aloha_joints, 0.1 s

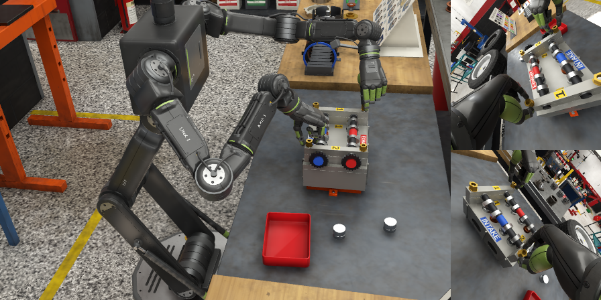R joints 48 37 -46 124 42 -91 38, 449 -108 171, -1 -1 -100, 92 39 -1, 9, tips 15 29 125, 15 64 126, 6 43 74, -10 40 65, -21 39 59. L joints 72 24 -58 60 91 -77 -50, 599 110 172, 0 0 -100, -21 98 0, 9, tips 15 -30 124, 16 -65 125, 6 -43 74, -10 -40 66, -22 -39 59. Torso joints 463. Base. Camera 559 -1371 1026, -23 79 -57, 97 22 -7
[1.257, 0.425, -1.015, 1.040, 1.594, -1.346, -0.880, 0.10, 0.015, -0.030, 0.124, 0.016, -0.065, 0.125, 0.006, -0.043, 0.074, -0.010, -0.040, 0.066, -0.022, -0.039, 0.059, 0.829, 0.639, -0.811, 2.162, 0.740, -1.594, 0.672, 0.09, 0.015, 0.029, 0.125, 0.015, 0.064, 0.126, 0.006, 0.043, 0.074, -0.010, 0.040, 0.065, -0.021, 0.039, 0.059, 0.463, 0.000, 0.000, 0.000]

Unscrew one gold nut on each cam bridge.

[1.335, 0.282, -1.011, 0.721, 1.674, -1.556, -1.331, 0.06, 0.015, -0.031, 0.124, 0.016, -0.062, 0.125, 0.006, -0.043, 0.075, -0.010, -0.040, 0.066, -0.021, -0.039, 0.059, 0.842, 0.534, -0.862, 2.176, 0.531, -1.827, 0.982, 0.03, 0.015, 0.038, 0.122, 0.016, 0.055, 0.123, 0.006, 0.043, 0.075, -0.010, 0.040, 0.066, -0.021, 0.039, 0.060, 0.463, 0.000, 0.000, 0.000]
